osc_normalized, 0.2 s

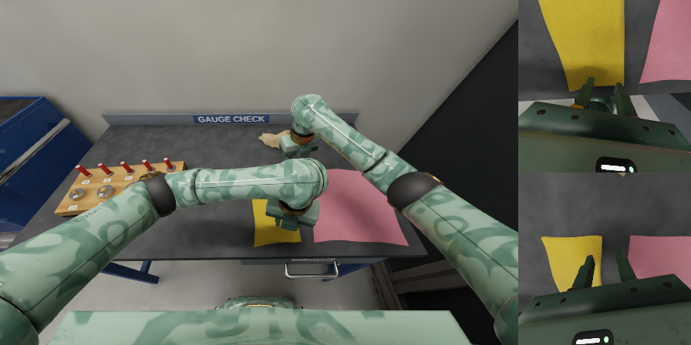R 545 -121 888, 2 2 -100, 27 -96 -1, 37. L 330 -76 888, 2 -2 -100, -27 -96 1, 37. Base. Head 0 52. Camera 151 0 1343, 62 0 -79, 0 -100 0

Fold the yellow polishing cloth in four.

[-0.039, -0.063, 0.028, 0.002, -0.014, 0.188, 0.32, 0.052, 0.128, 0.020, -0.006, -0.012, -0.190, 0.34, 0.000, 0.000, 0.000, 0.000, 0.000]
